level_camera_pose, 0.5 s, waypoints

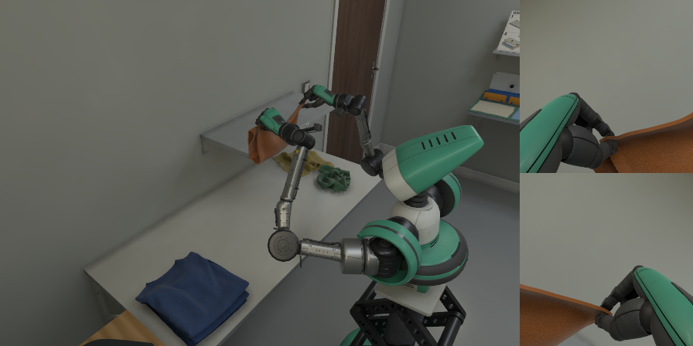R 162 551 1411, -70 58 42, -50 -81 30, 0, tips 15 38 125, 17 51 125, 7 45 63, -10 43 56, -22 42 51. L -3 551 1209, -53 58 62, 37 82 -44, 0, tips 15 -38 124, 17 -54 126, 6 -45 62, -10 -43 56, -22 -42 50. Base. Camera 1170, -1 53 85, 100 2 0
R541638603430558542450419530000t500500500i500500500m500500500r500500500l500500500 L499638552447558562537582456000t500500500i500500500m500500500r500500500l500500500 B500500500

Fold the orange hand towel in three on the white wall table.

R541638604430558542450419530000t503524490i505476489m500500501l501500500 L500638553447558562537582456000t503477490i504527488 B500504500
